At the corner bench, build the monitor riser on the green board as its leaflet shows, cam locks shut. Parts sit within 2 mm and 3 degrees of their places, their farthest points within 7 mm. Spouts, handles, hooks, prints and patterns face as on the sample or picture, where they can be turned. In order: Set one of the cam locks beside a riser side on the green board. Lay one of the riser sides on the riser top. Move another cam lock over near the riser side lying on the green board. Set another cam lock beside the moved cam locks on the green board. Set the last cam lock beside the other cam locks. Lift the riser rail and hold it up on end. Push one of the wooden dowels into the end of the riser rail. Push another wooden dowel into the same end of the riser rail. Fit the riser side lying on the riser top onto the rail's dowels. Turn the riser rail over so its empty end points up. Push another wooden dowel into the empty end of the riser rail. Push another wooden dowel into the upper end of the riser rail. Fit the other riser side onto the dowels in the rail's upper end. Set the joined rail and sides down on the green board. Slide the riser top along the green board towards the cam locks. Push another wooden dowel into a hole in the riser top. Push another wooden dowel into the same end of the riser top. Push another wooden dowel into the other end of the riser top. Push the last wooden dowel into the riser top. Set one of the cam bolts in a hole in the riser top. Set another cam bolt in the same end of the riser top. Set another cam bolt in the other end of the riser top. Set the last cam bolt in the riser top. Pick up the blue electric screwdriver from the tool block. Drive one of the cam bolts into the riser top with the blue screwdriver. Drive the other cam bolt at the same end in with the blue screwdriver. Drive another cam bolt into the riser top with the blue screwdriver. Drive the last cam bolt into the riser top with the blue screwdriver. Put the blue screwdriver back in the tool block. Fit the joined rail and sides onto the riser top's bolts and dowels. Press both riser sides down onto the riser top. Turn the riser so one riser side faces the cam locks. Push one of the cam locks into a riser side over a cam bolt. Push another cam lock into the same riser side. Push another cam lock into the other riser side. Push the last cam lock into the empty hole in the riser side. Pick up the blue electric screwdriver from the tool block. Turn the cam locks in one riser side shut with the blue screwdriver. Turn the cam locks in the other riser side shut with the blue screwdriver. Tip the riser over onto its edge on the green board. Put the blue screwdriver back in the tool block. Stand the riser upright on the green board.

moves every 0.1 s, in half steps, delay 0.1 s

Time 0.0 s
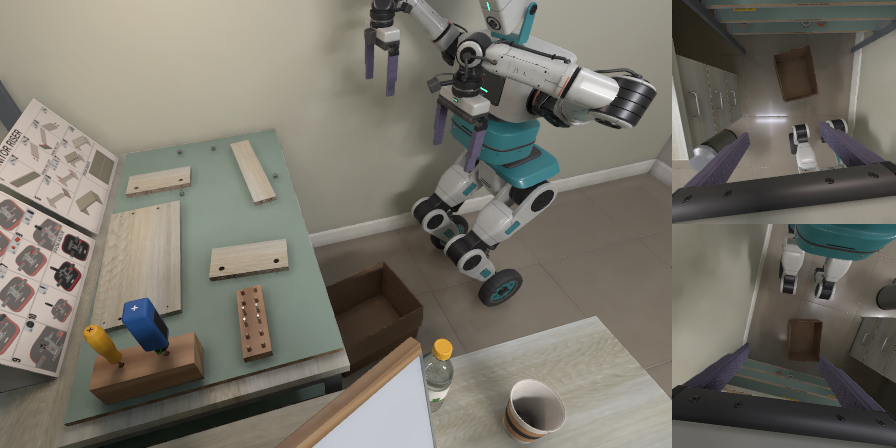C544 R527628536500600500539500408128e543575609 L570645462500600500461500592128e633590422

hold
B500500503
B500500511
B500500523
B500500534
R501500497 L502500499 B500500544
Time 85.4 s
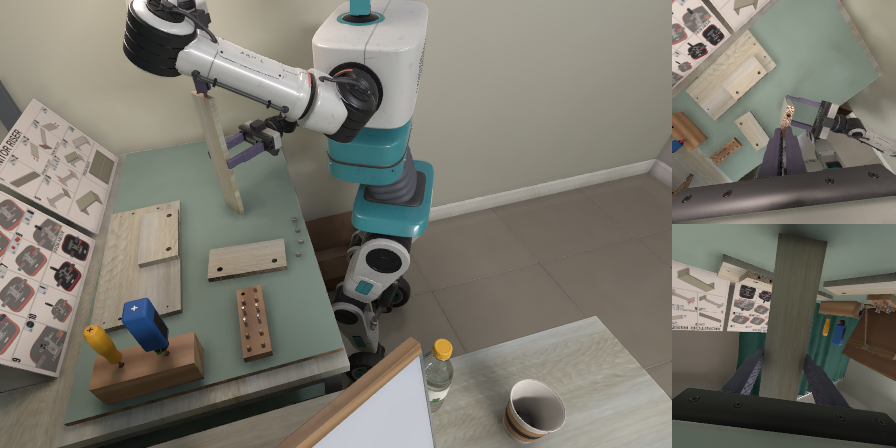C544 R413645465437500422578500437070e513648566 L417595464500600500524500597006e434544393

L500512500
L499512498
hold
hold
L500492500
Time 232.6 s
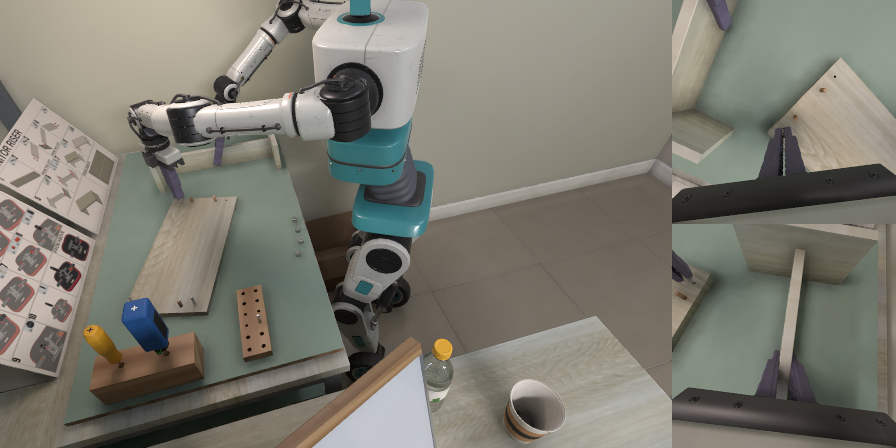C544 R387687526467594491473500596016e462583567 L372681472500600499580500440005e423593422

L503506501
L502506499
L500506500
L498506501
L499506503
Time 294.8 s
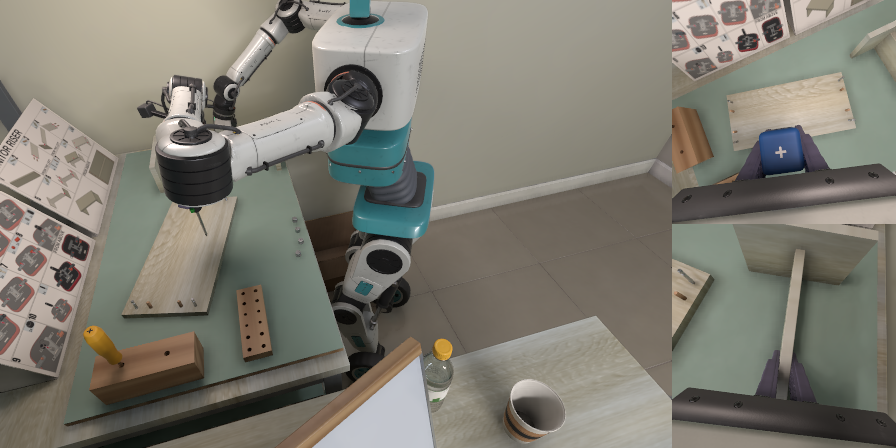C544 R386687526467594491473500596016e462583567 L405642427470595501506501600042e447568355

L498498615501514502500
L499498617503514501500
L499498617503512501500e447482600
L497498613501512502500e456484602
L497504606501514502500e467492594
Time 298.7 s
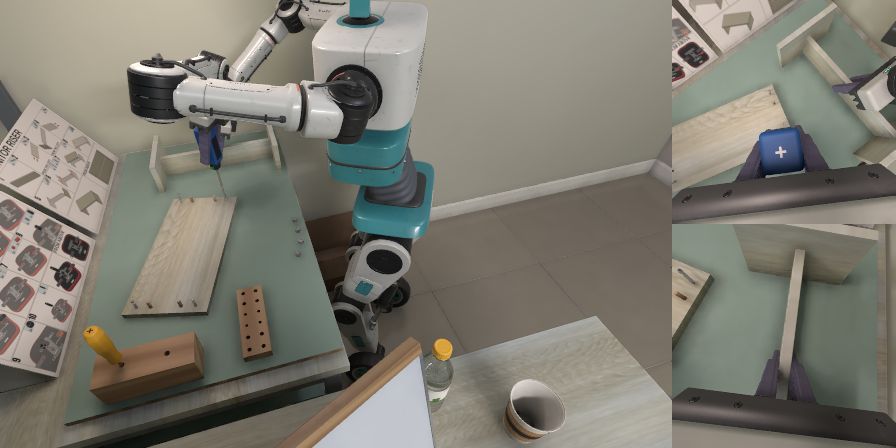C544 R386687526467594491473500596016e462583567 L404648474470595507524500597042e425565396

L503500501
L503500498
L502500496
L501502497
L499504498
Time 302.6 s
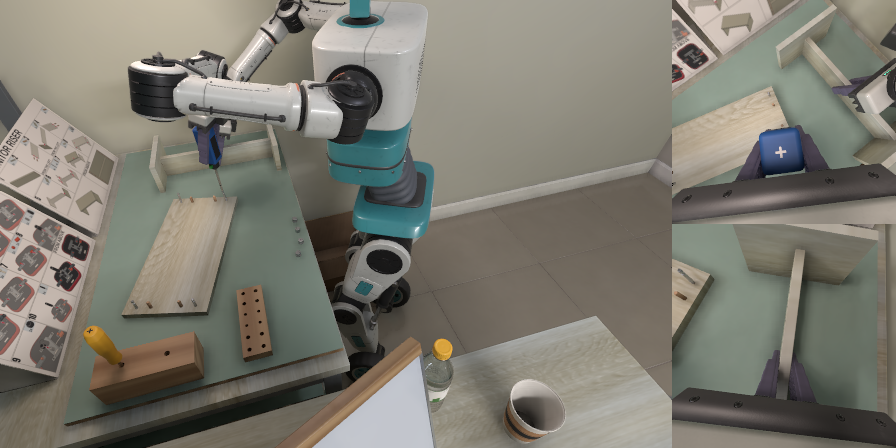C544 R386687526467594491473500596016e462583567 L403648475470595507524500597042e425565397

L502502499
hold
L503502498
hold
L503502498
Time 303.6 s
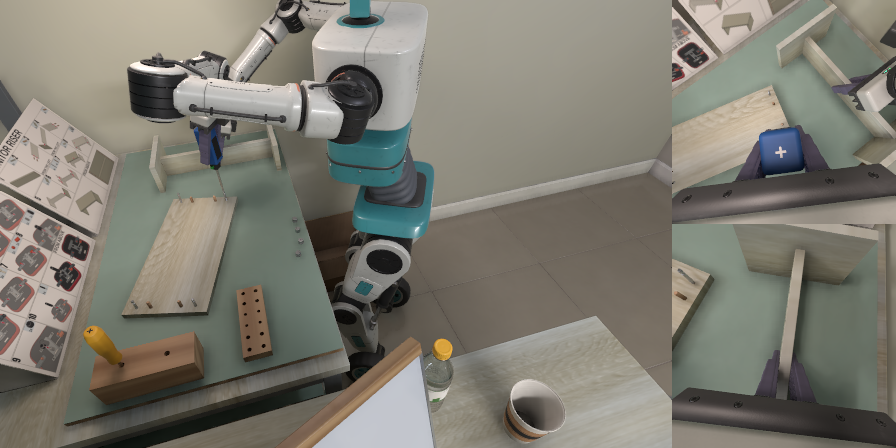C544 R386687526467594491473500596016e462583567 L404648474470595507524500597042e425565396

hold
hold
L500504500
L500506500
L502510499
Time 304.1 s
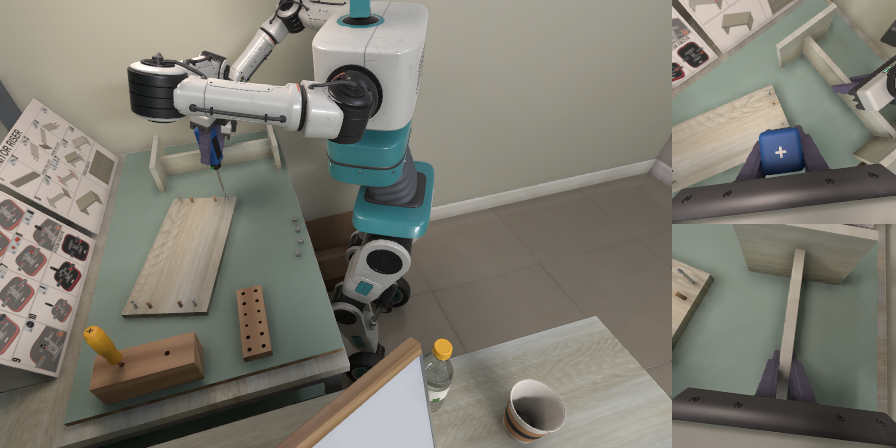C544 R386687526467594491473500596016e462583567 L404648474470595507524500597042e425565396

L501514497
hold
L502518499
L500518500
L502520499
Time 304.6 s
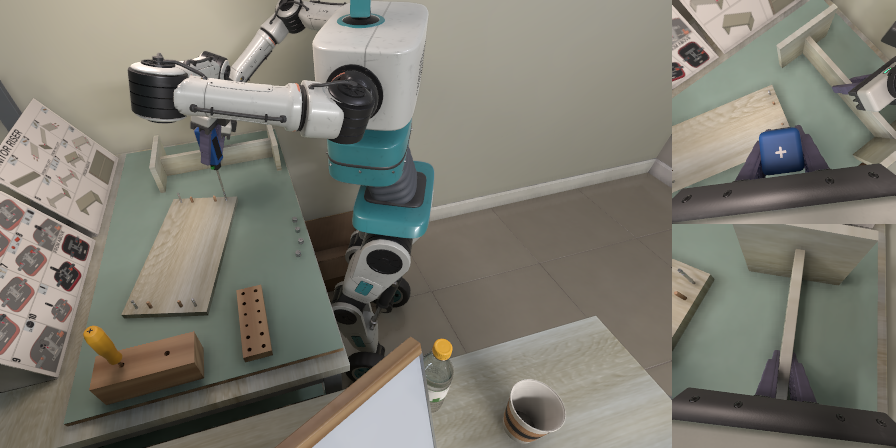C544 R386687526467594491473500596016e462583567 L404648474470595507523500597042e425565396

L501522497
L501524497
L499524498
L500526500
L500528500
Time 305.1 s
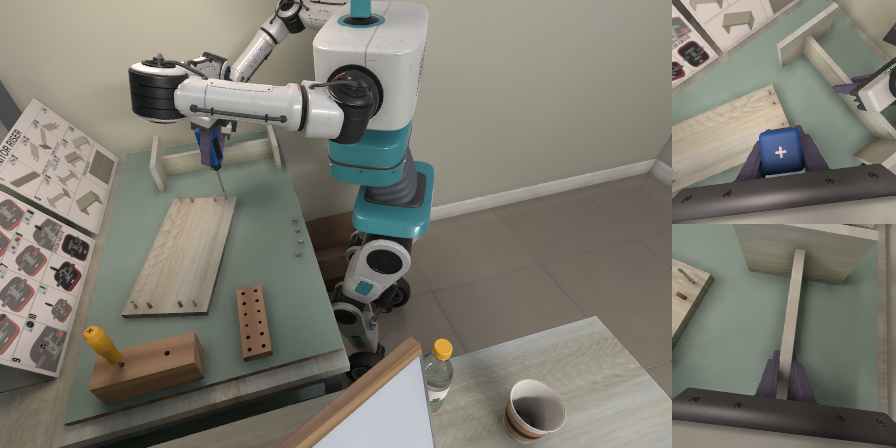C544 R387687526467594491473500596016e462583567 L404649474470595507523500597042e425566397

L501528497
L501530497
hold
L499530498
L499530498
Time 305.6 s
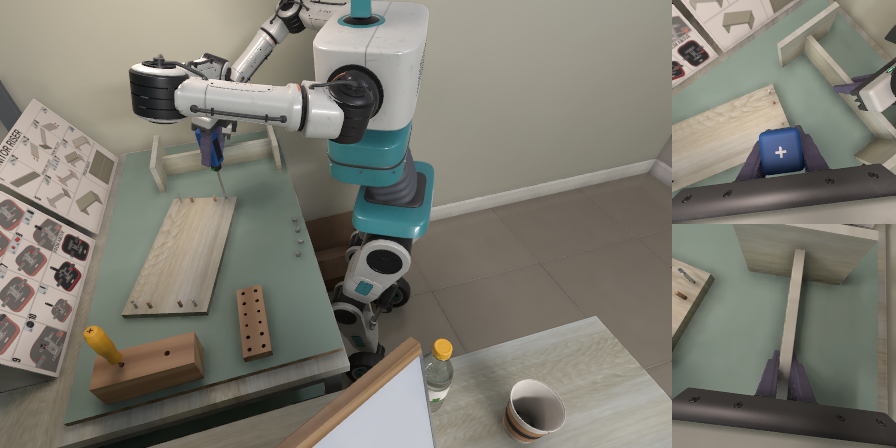C544 R387687526467594491473500596016e462583567 L404650474470595506522501597042e425566397

hold
hold
hold
hold
hold
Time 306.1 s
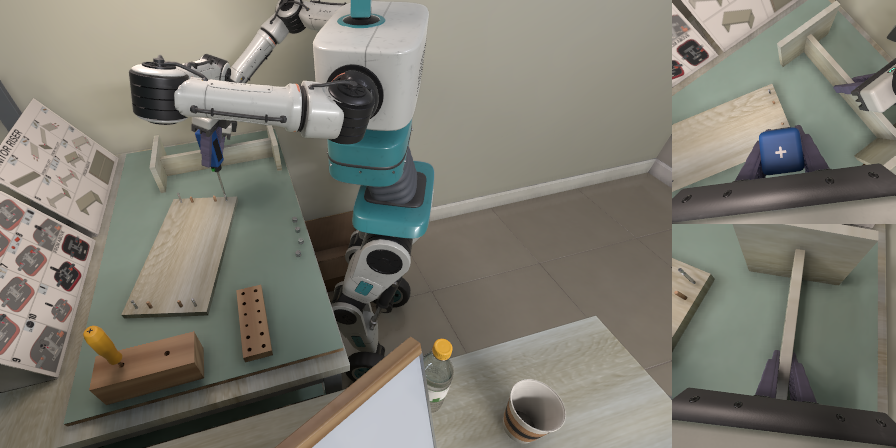C544 R387687526467594491473500596016e462583567 L404650474470595506522500597042e425566397

hold
hold
hold
hold
L502516499
L502506499
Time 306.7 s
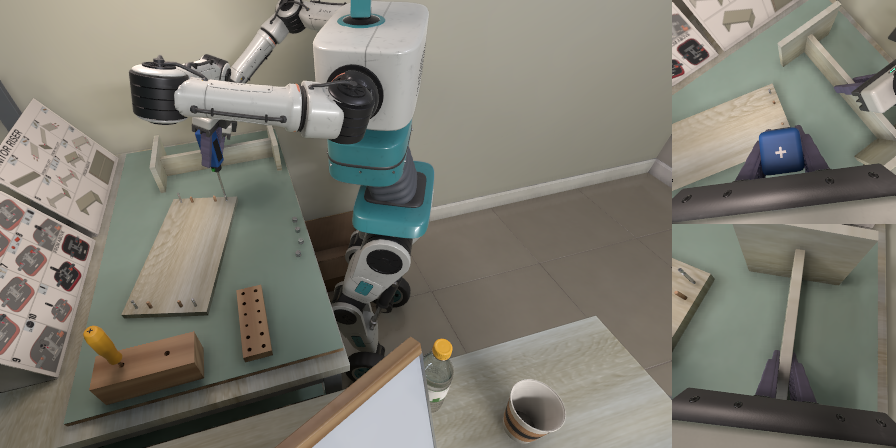C544 R387687526467594491473500596016e462583567 L404650474470595506522500598042e425567397

L500486500
L496466500
L478456499e506478494
L452462498501498502500e505482497
L423478499501496502500e500496504
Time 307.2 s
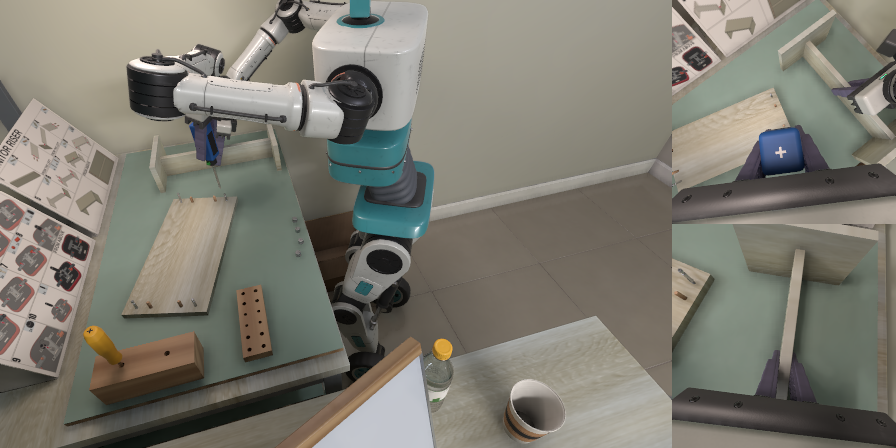C544 R386687526467594491473500596016e462583567 L401644474470595507523500597042e426564396

L401492498500494500500
L391498496500494500500
L396500496501496502500
L420510498
L446520499499498503500
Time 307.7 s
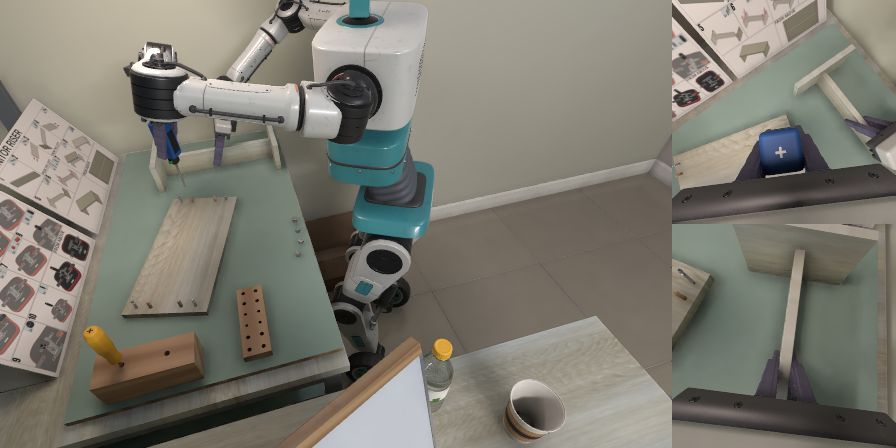C544 R386687526467594491473500596016e462583567 L374642473471596506519500598042e424567400

L472518500
L493514500501498502500e499502503
L500508500e500498500
Le500498500
hold
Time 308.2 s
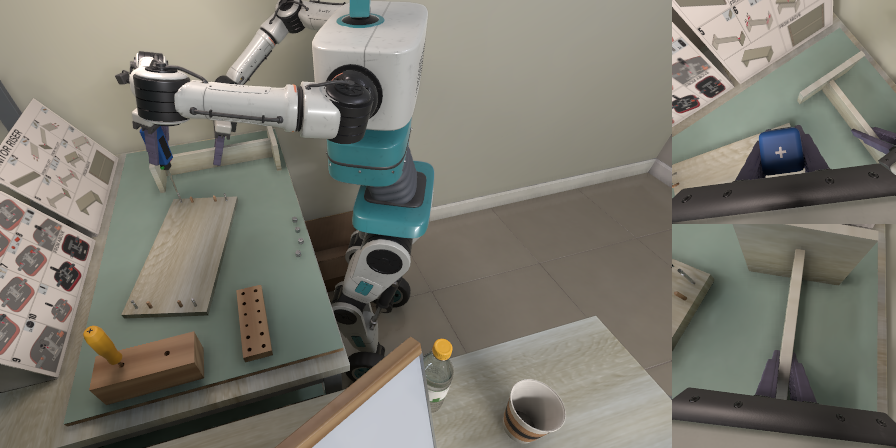C544 R386687526467594491473500596016e462583567 L369646473470595506518500598042e423570403

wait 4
L501498502
hold
hold
hold
L500500500
L498502501
L499502503
L499502503
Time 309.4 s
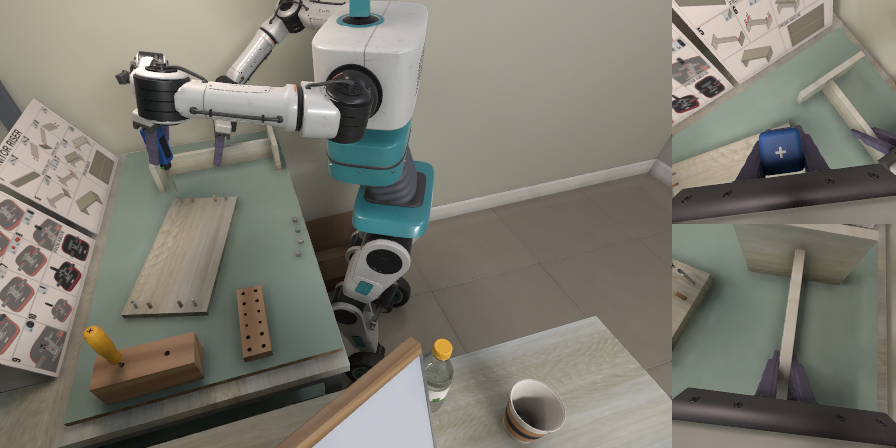C544 R386687526467594491473500596016e462583567 L369647473470595506518500598042e423570403

L499502503
L500504500
L500506500
L500508500
L500508500
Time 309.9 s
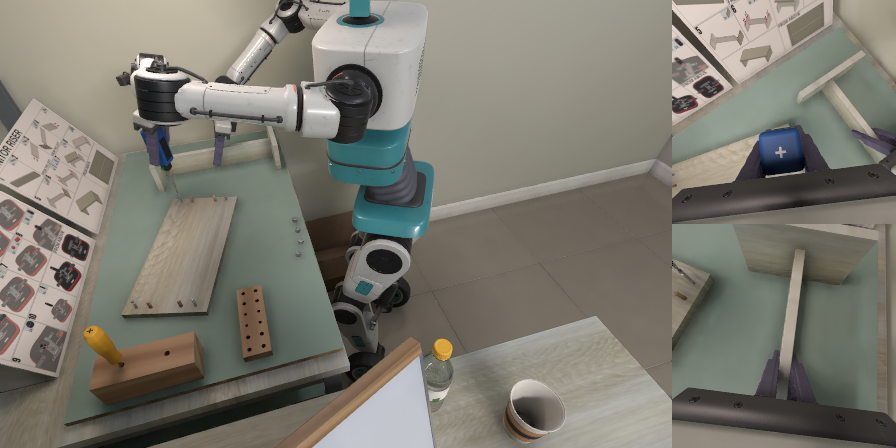C544 R386687526467594491473500596016e462583567 L369648473470595506518500598042e423571403

L502512499
L501514497
L501514497
L501512497
hold
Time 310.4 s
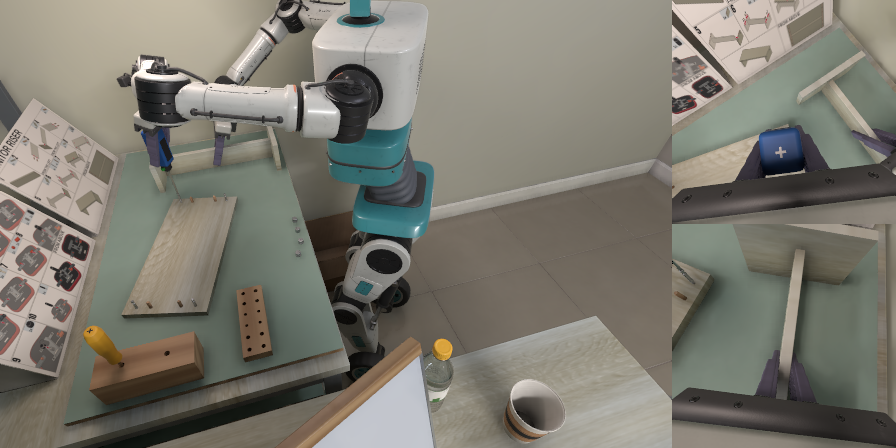C544 R386687526467594491473500596016e462583567 L369648474469595506518499598042e423571403

hold
hold
L502514496
hold
L502518496
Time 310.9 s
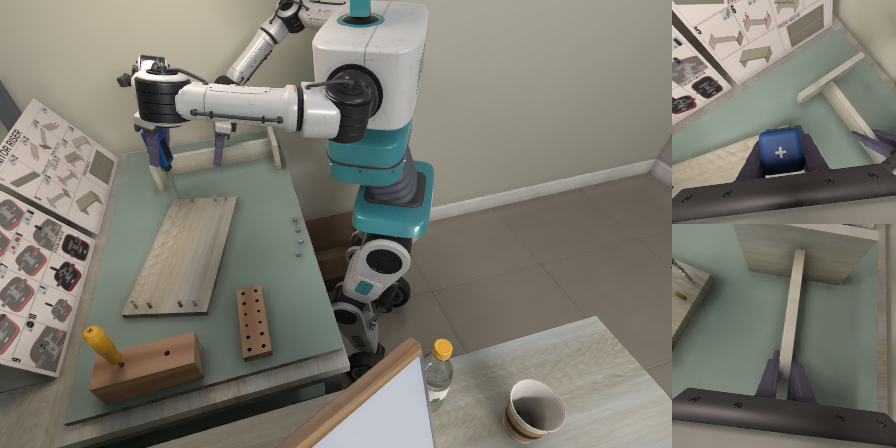C544 R386687526467594491473500596016e462583567 L368648474469595507518499598042e423571403

L502520496
L504522495
hold
L505528493
L505532493
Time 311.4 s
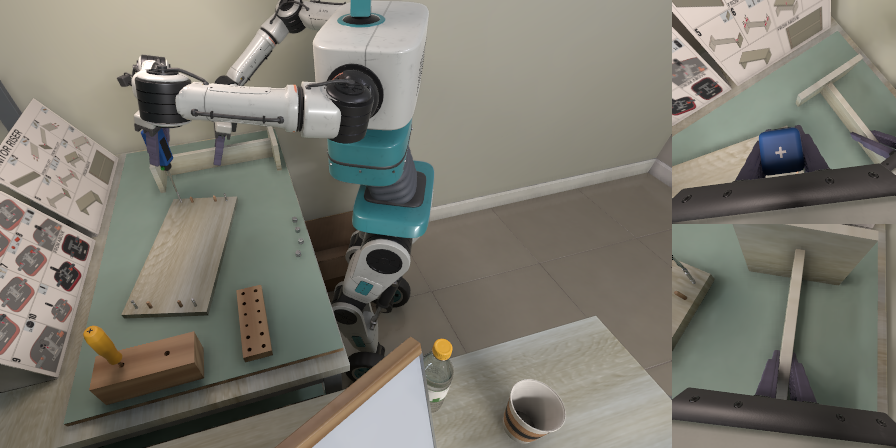C544 R387687526467594491473500596016e462583567 L368648474468594507518498598042e423571403

L505534493
L505536493
L505538493
L505540493
L505542493
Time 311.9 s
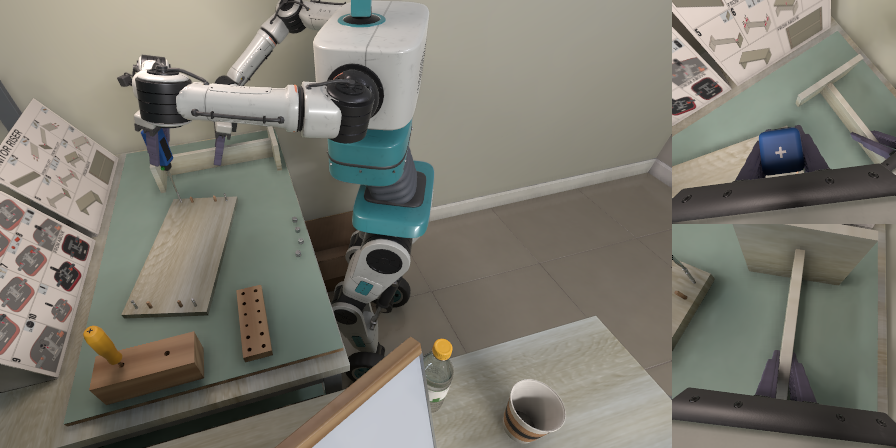C544 R387687526467594491473500596016e462583567 L368648474468594507518499598042e423572403

hold
L505544493
hold
hold
hold
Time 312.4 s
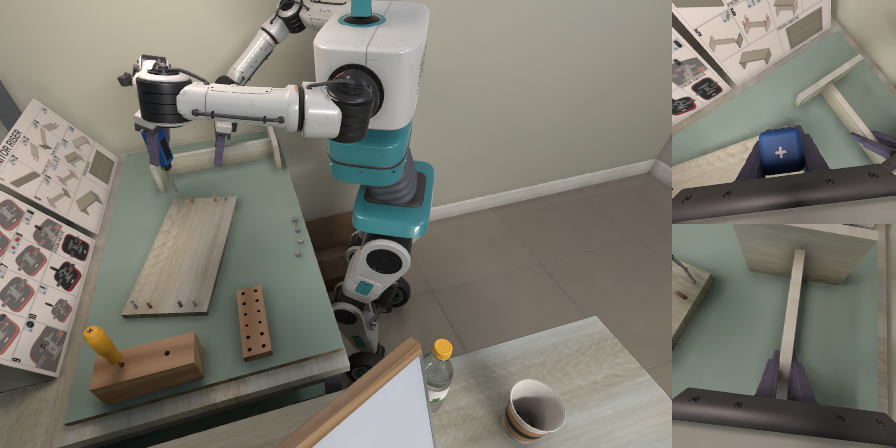C544 R387687526466594491473500596016e462583567 L368648474468594507518499598042e423572403

hold
hold
hold
hold
hold
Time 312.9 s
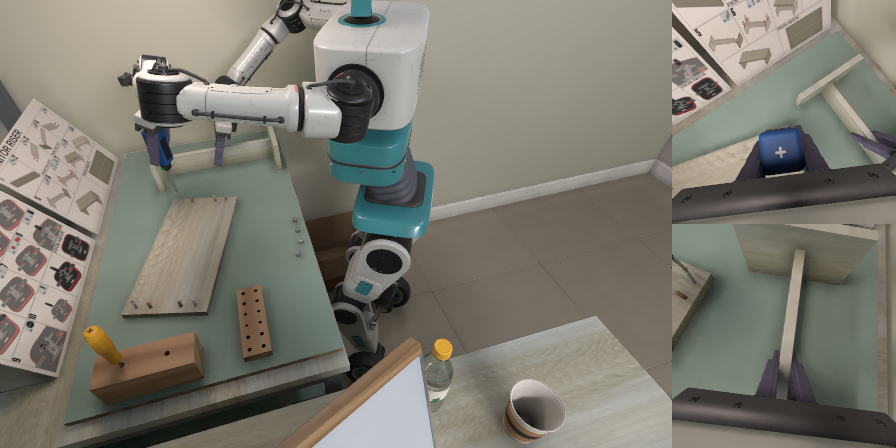C544 R387687526466594491473500596016e462583567 L368648474468594507518499598042e423572403

hold
hold
hold
hold
hold
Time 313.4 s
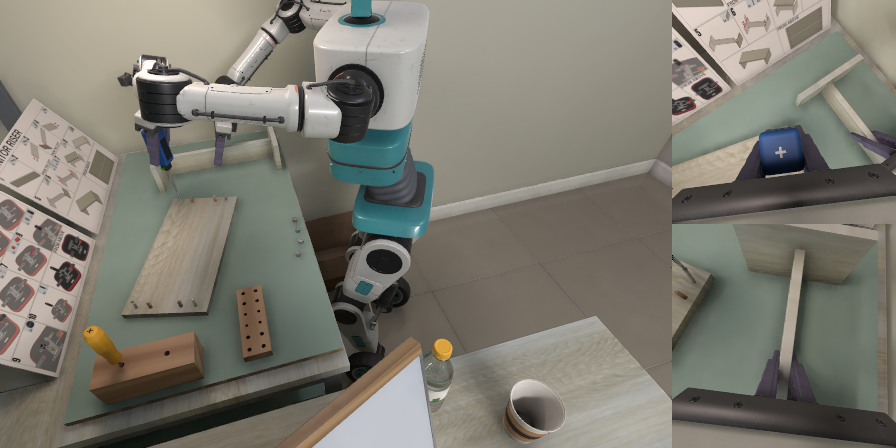C544 R387687526466594491473500596016e462583567 L368648474468594507518499598042e423572403

hold
hold
hold
hold
hold
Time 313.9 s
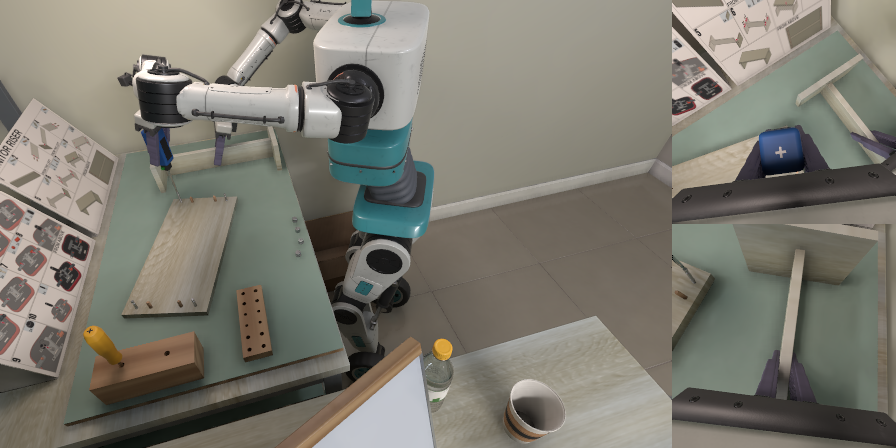C544 R387687526466594491473500596016e462583567 L368648474468594507518499598042e423572403

L504542491
L504540491
L504538491
L505534493
L504530491
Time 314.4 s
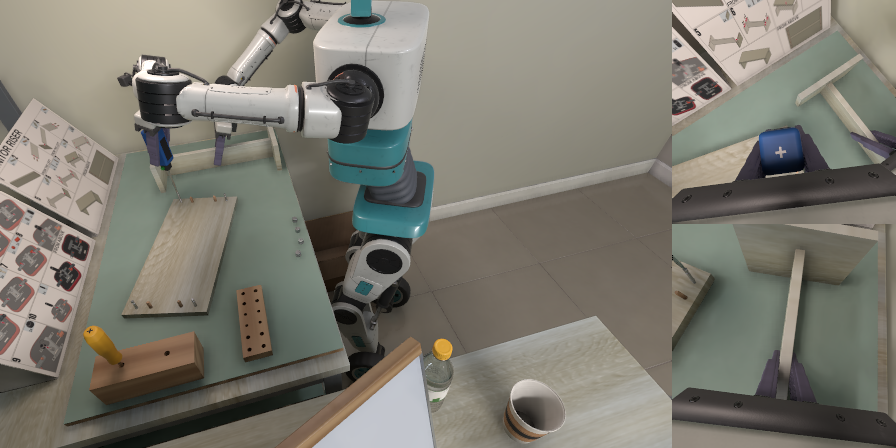C544 R387687526466594491473500596016e462583567 L368648474468594507518498598042e423572403

L506526490
L506522490
L505518493
L504516491
L505514493
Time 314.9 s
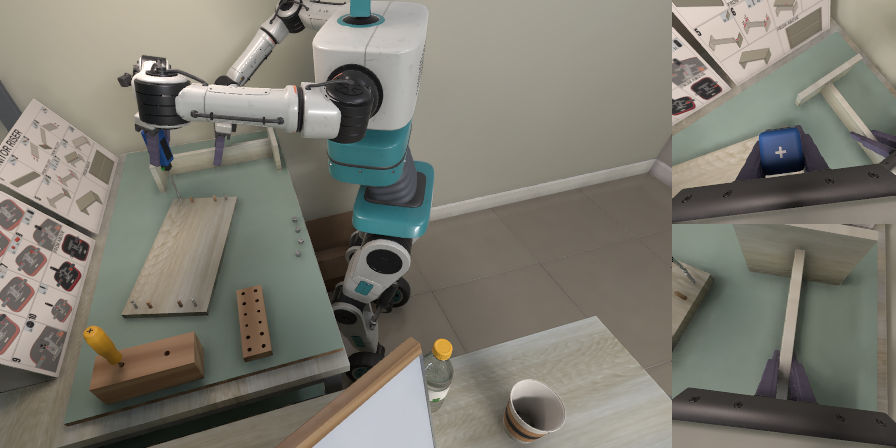C544 R387687526466594491473500596016e462583567 L369648474468594508518498598042e423572402

L505512493
L505510493
L505508493
hold
L503508494
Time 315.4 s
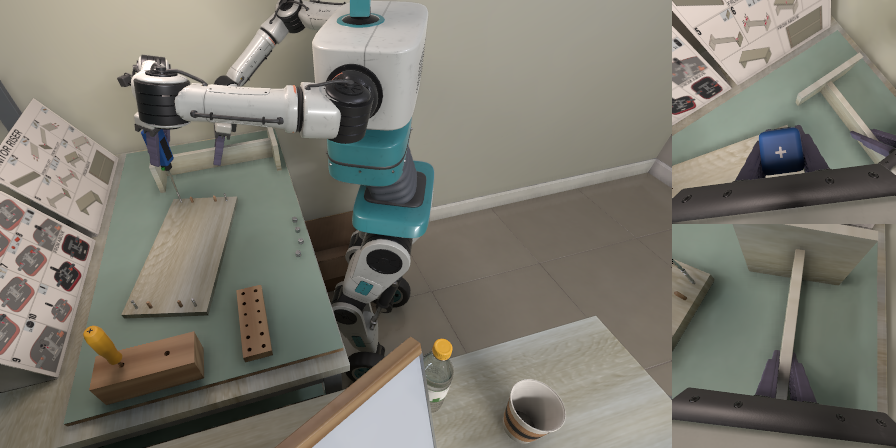C544 R386687526466594491473500596016e462583567 L369648474469595507518498598042e423571402

hold
hold
L501504497
hold
hold
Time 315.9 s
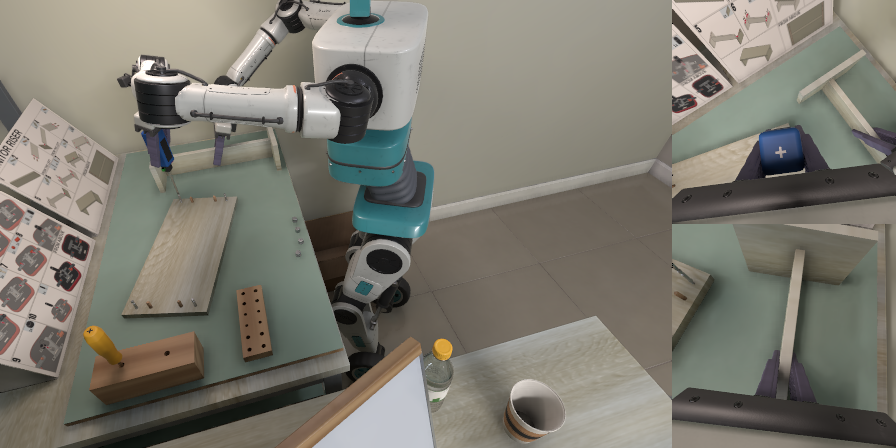C544 R386687526466594491473500596016e462583567 L369648473470595506518500598042e423572403

hold
hold
hold
L500506500
L502508499
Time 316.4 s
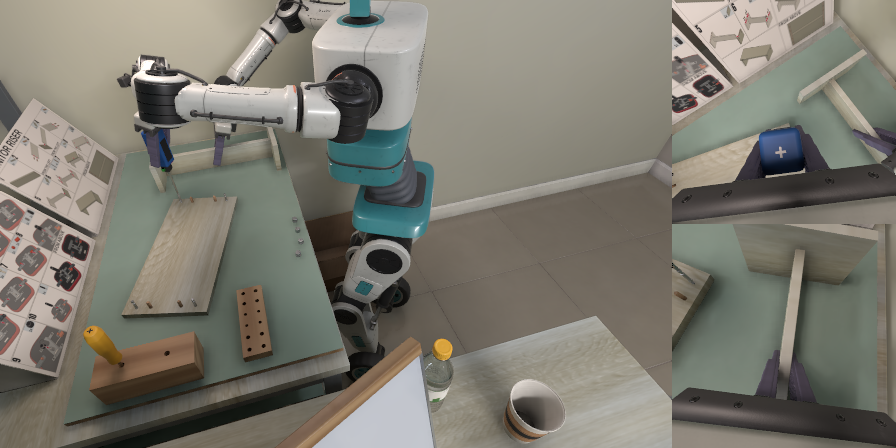C544 R386687526466594491473500596016e462583567 L369648473470595506518500598042e423571403

L502510499
L502512499
hold
hold
hold
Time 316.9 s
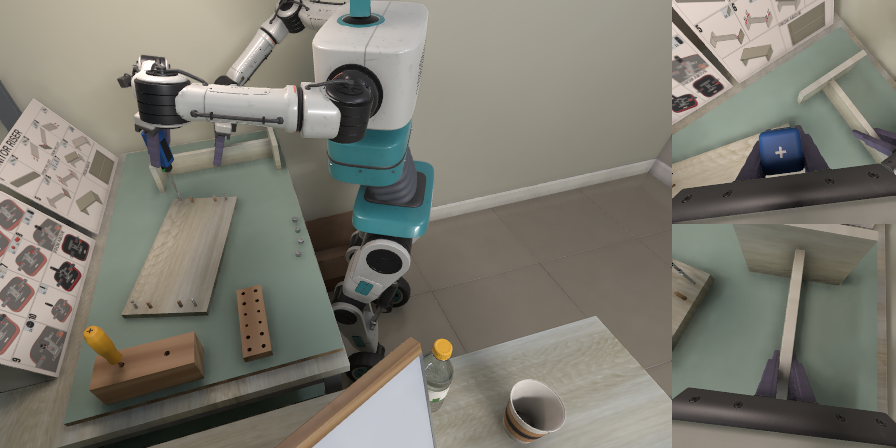C544 R386687526466594491473500596016e462583567 L369648473469595506517500598042e423572403

hold
hold
L502512499
hold
L502514499
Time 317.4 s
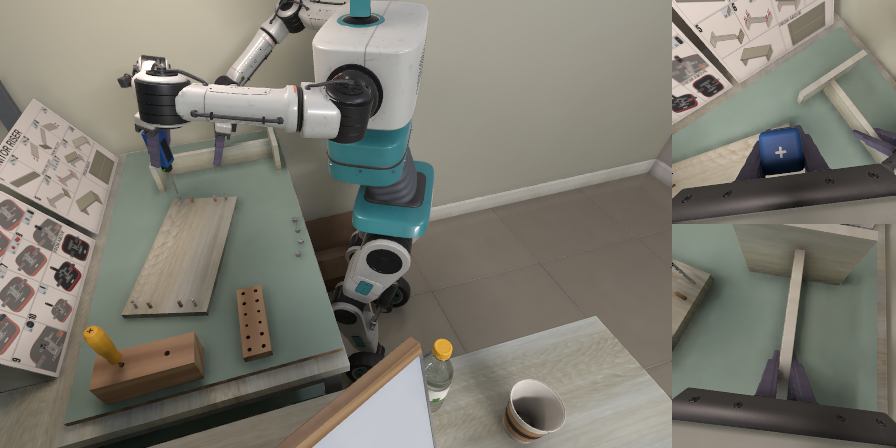C544 R386687526466594491473500596016e462583567 L369649473469595506517500599042e423572403

L501516497
L501518497
L502520499
L502522499
hold
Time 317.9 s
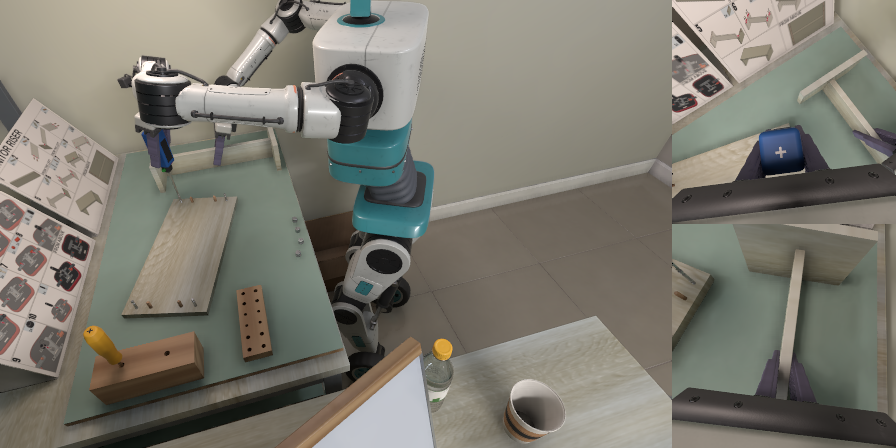C544 R386687526466594491473500596016e462583567 L369649473469595506517500599042e423572403

L501524497
L501526497
L502526499
L502528499
L502530499
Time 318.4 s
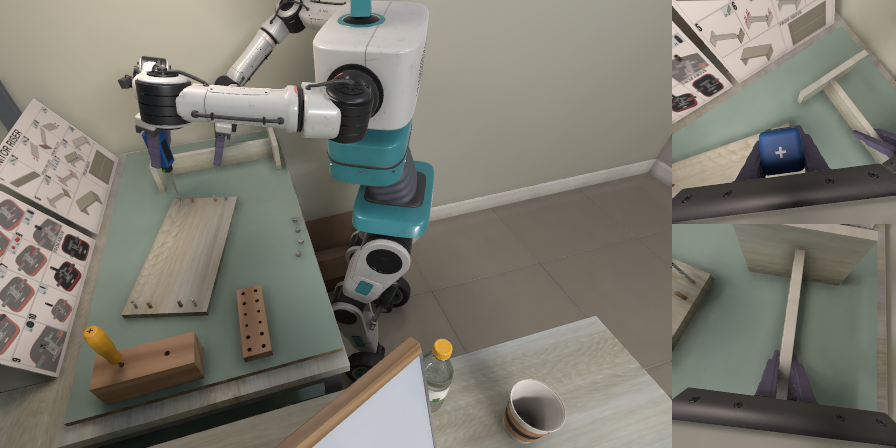C544 R387687526466594491473500596016e462583567 L369649473469595505517500599042e423572403

L501530497
L501532497
Le499504503
hold
L500530500
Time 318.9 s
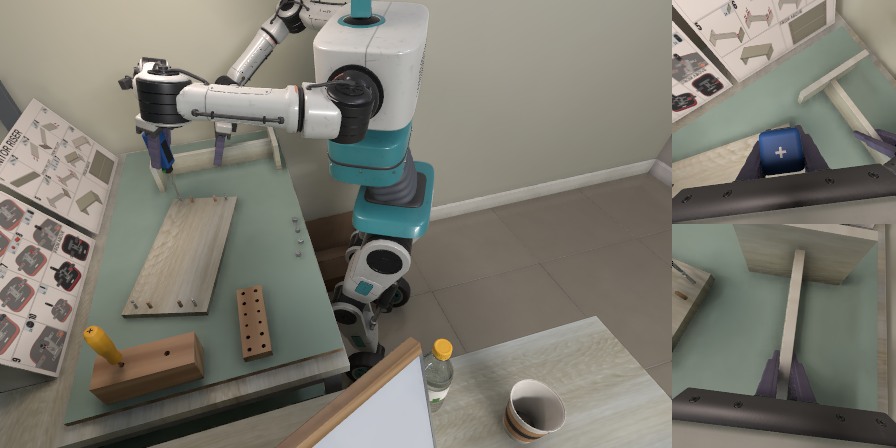C544 R387687526466594491473500596016e462583567 L369650473469595505517500599042e423572403

hold
hold
L502528499
hold
hold
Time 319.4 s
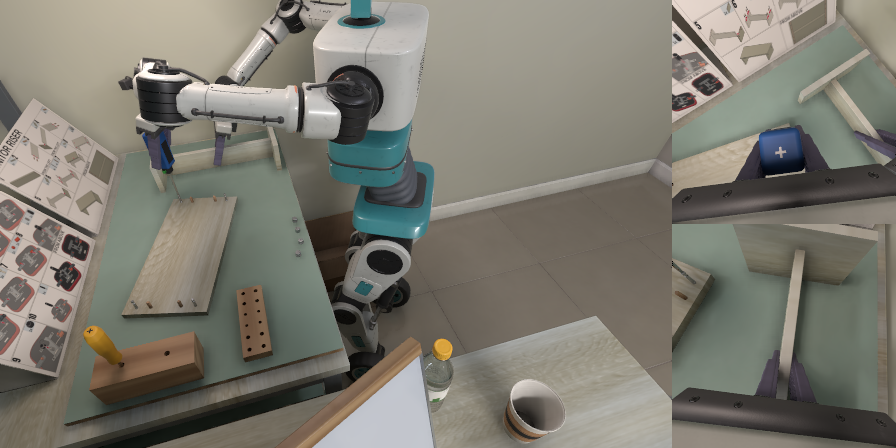C544 R387687526466594491473500596016e462583567 L369650473469595505516500599042e423572404

hold
hold
hold
hold
hold
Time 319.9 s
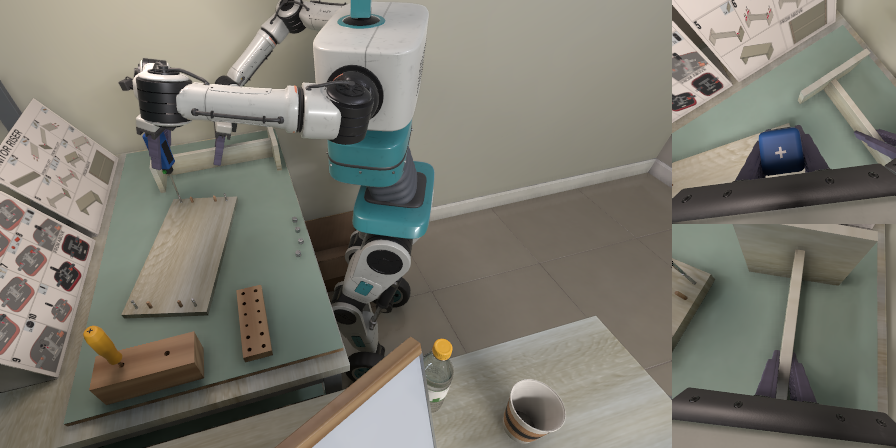C544 R387687526466594490473500596016e462583567 L369650473469595505516500599042e423572404

hold
hold
hold
hold
hold
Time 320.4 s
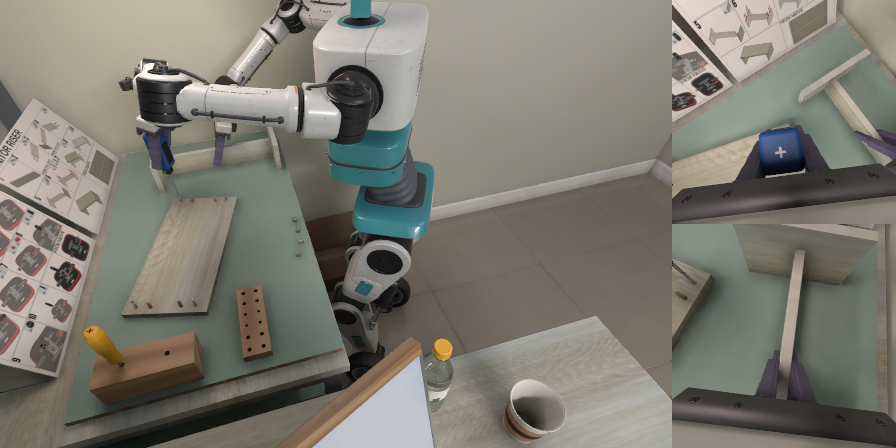C544 R387687526466594490473500596016e462583567 L369651473469595505516500599042e423572404

hold
hold
L502516499
L502506499
L502486496
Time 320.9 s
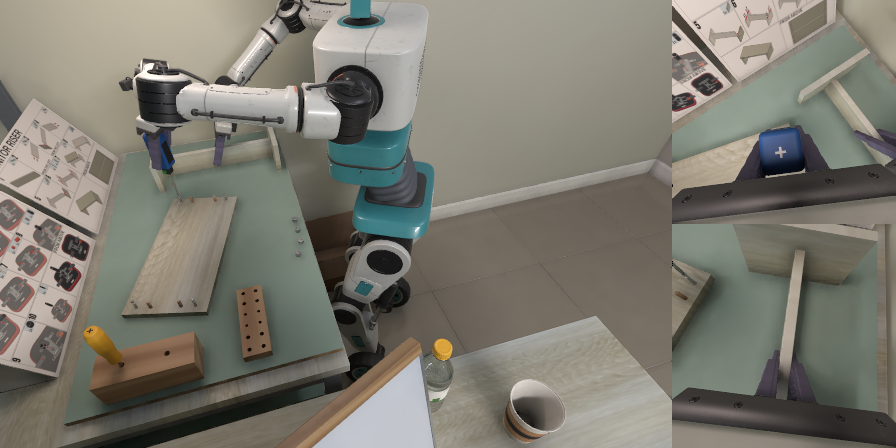C544 R387687526466594490473500596016e462583567 L369651473469595505517500599042e423572403

L503466489
L511460463499498498500
L518466436500494500500
L524478407500490500500
L530484385499488498500e532484400
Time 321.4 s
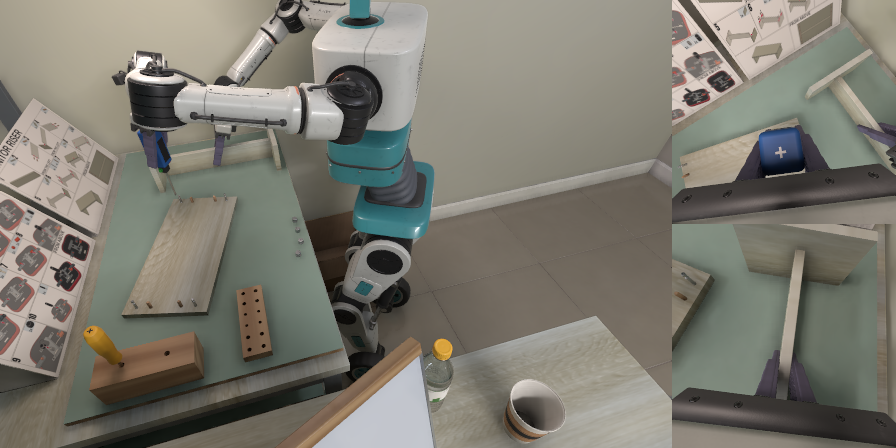C544 R386687526466594490473500596016e462583567 L372643462469595505515500599042e425568395

L533488379499488498500e542488394
L535488378499488498500e551498396
L534490376499488498500e558504401
L534490376499488498500
L532490377499488498500
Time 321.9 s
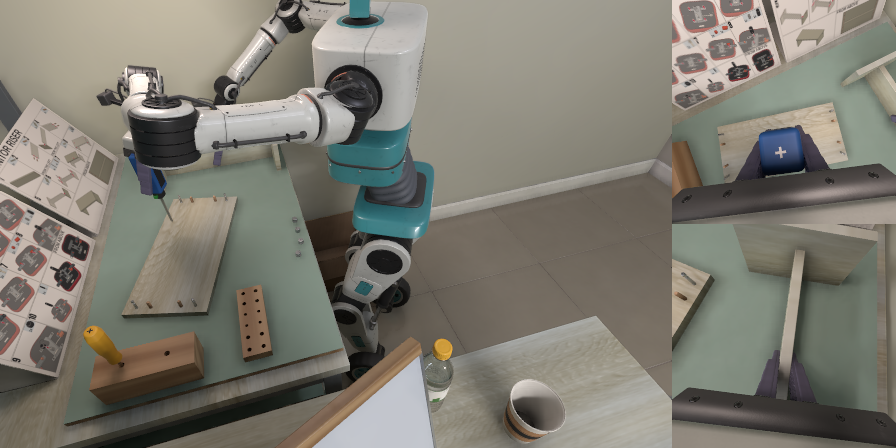C544 R386687526466594490472500596016e462583567 L382639425469595501502499600042e442568360

L534490376499488498500
L534490376499488498500
L532490377497488499500
L532488377497488499500
L534488376499488498500
